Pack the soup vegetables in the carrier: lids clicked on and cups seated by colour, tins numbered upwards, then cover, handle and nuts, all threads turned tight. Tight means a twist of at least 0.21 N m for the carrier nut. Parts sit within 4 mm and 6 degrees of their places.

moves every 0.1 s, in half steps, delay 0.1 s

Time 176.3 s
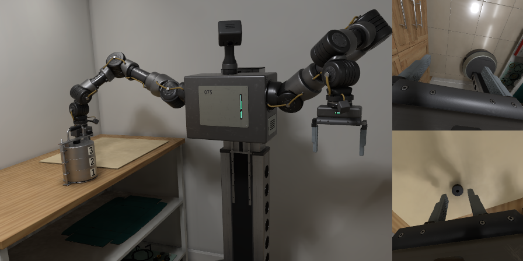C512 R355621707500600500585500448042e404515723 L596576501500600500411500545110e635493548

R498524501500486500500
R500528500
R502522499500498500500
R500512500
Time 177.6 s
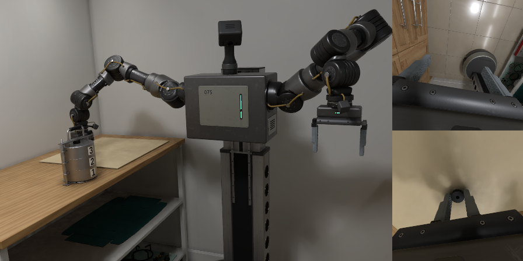C512 R354628707500600499590500456027e402519723 L596576501500600500411500545110e635493548

R496472491500492500500
R489462474500476500500
R484460455500462500500
R480458439500448500500
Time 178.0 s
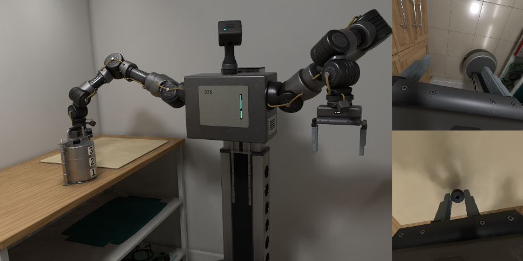C512 R353622703500600499594500467027e402517722 L596576501500600500411500545110e635493548

R476456430500438500500
R478454425500434500500
R482454424500436500500e482474449
R484452424500434500500e486468446
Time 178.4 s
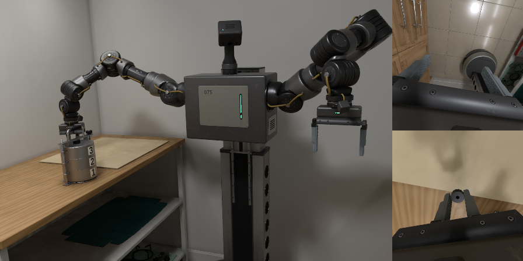C512 R348613689500600500599500510027e399513714 L595576501500600500411500545110e635493548

R487454425500434500500e490466445
R491456426498434501500
R495454425498434501500
R499452426498434501500
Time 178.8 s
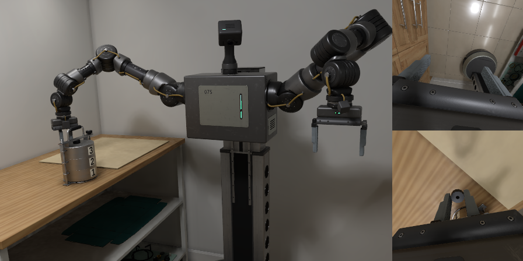C512 R346603673500600500583500555027e397506702 L596576501500600500411500545110e635493548

R502452427500436500500
R506452426500434500500
R507454426500434500500
R512454427499434498500
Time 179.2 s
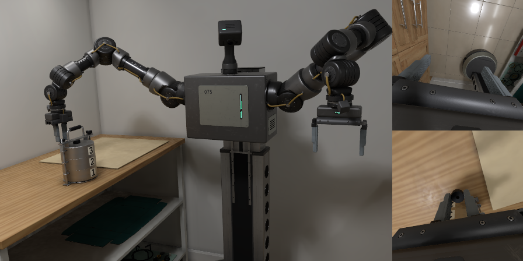C512 R346593658500600500549500587027e397498690 L596576501500600500411500545110e635493548

R515454430499436498500
R519452429498434501500
R521454428498434501500
R524452427500434500500e521472455
